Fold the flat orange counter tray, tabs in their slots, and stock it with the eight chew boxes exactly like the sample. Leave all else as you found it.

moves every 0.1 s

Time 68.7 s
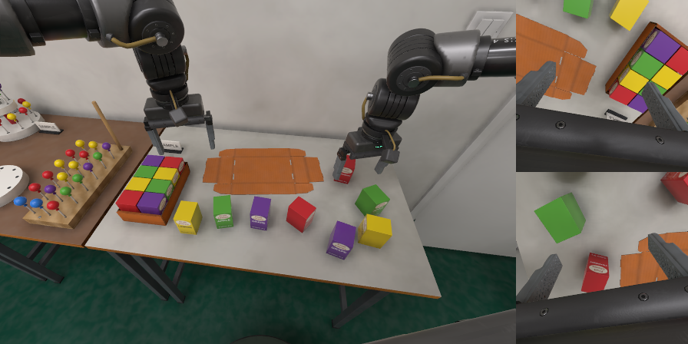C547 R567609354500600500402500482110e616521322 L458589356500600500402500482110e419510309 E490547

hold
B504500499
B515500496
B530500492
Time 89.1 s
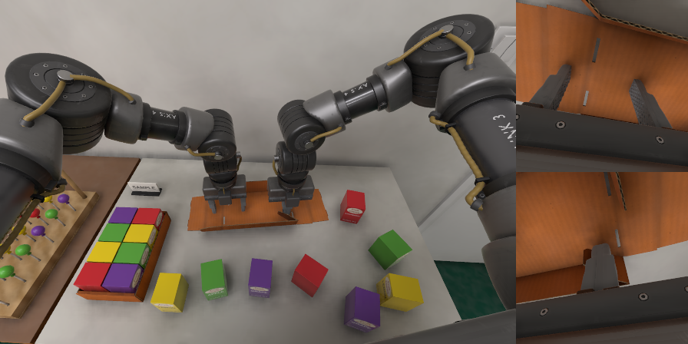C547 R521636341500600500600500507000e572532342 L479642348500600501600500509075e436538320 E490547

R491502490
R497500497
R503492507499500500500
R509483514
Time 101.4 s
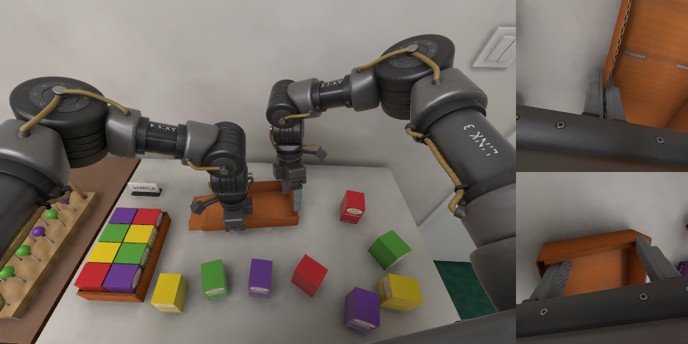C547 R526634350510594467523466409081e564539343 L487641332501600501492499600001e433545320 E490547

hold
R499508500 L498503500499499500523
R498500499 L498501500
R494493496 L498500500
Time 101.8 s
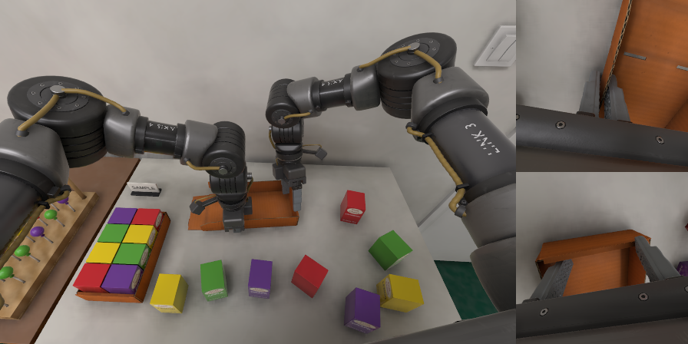C547 R525633348510594468523466409080e564538342 L486641331500600501492499600015e433544319 E490547

R490488491
R489490481503500501500
R490498473503501501500 L500499499
R491507473507503501500e509502500 L500495500
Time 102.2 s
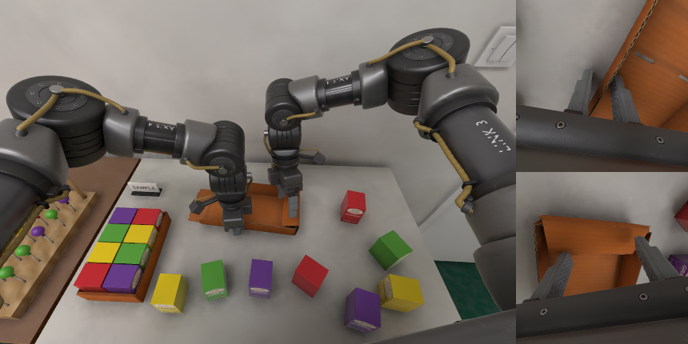C547 R521630341509596472523471407080e567537342 L486640331501600500491500600024e433544320 E490547

R492514478511505502500 L500489500
R493520485516508503500 L499478500e500480498
R494524489518510505500 L498471498e498474497
R497522493516509505500 L494471494e490478497
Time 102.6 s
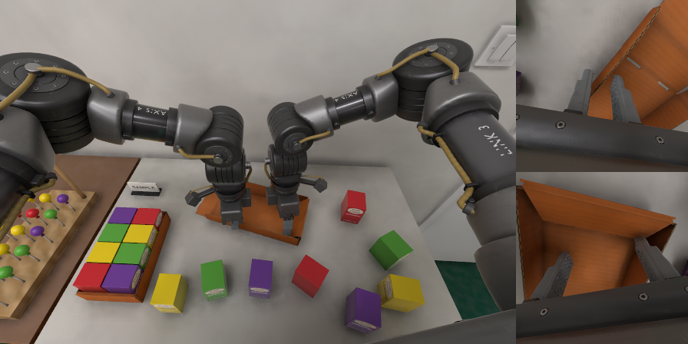C547 R519638335502600493512493401080e570540342 L486631331501600501491499600024e432537319 E490547

R498513497511507504500 L488477489e483485497
R498507499 L479486483e477489496
L473494478500501500500
L476503479
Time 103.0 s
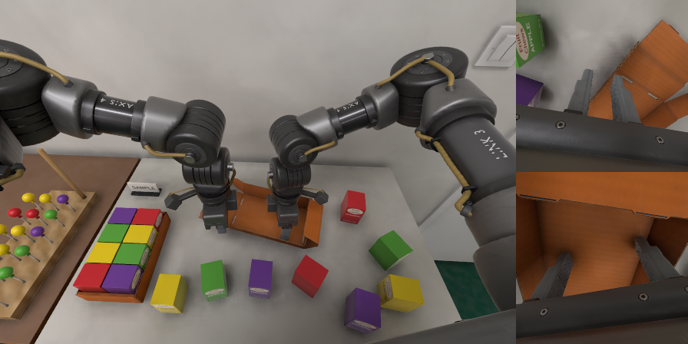C547 R518640334500600500508500400080e571543342 L477626323501600501492499600024e423532317 E490547

L484508485
R501500500 L493508493
hold
L500500500
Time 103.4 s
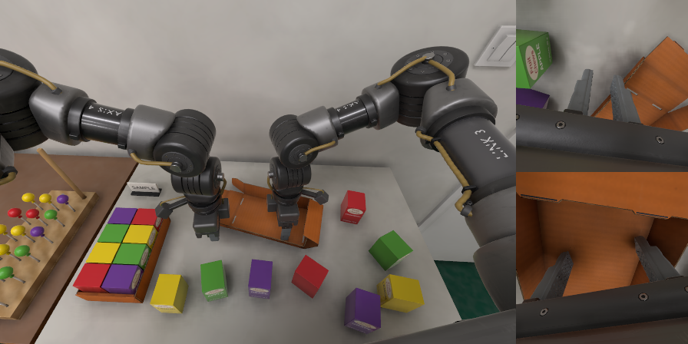C547 R518640334500600500508500400080e571543342 L474628321501600501492499600024e419534317 E490547

hold
hold
R500495500500500500460 L500500500500500500540
R500488500500500500460 L501500501500501500540
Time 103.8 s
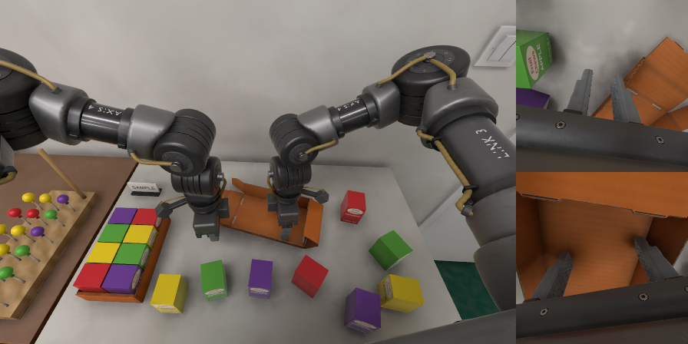C547 R518639334500600500508500400072e571542342 L474628321501600501492499600032e419534317 E490547

R500476500501500500460 L505496503500503500540
R501467500501499500472 L511493505500507500535
R504464501500495500500 L520494509500512501500
R509468504499488501500 L526498513500517501500
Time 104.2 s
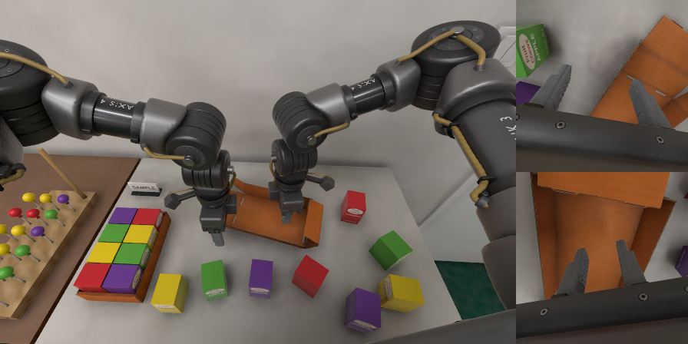C547 R519626335500600500513500401037e574534341 L480626324500600501504499600074e424532317 E490547

R519478509500475502500 L530501515500519500500
R528487514500463504500e538486490 L528504514500518500500
R534493517501454504500 L521511510500514500500
R536495518502450504500 L514518507500509500500
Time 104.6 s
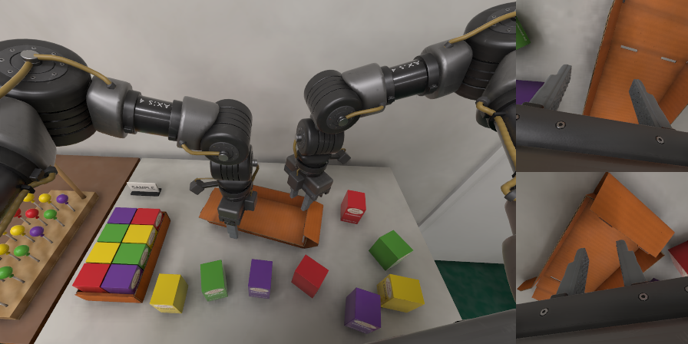C547 R530621340495600500561503421037e587527337 L490628329500600500527500596074e435533318 E490547

R537497518503448504500 L507526504
R536497518504449505500 L502529501500501500500e508518502
R536497518505450505500 L499526500
R533497516505454504500e533498484 L499517500
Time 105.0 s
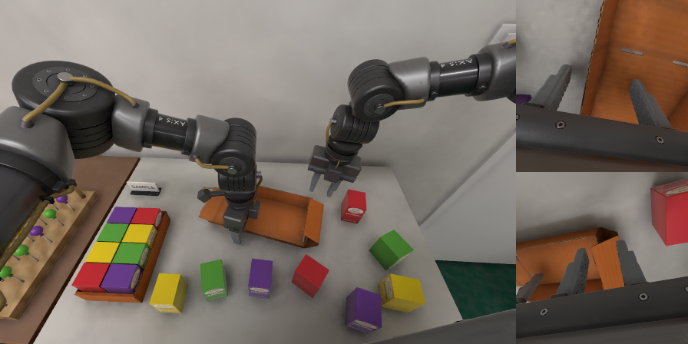C547 R545619347488599499597511479037e605528330 L491638329500600500529500596074e438540319 E490547

R525498512504464503500e522497488 L500509499
R516498508503476502500
R507500503502488501500
hold
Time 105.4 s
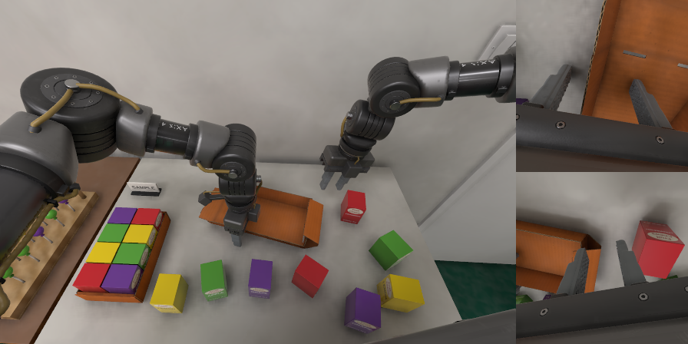C547 R551619350486599499599514509037e612527326 L491641329500600500529500596074e439542319 E490547

R500500500
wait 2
L500499501500500500460
L500499501500501500460
L500500500500501500460
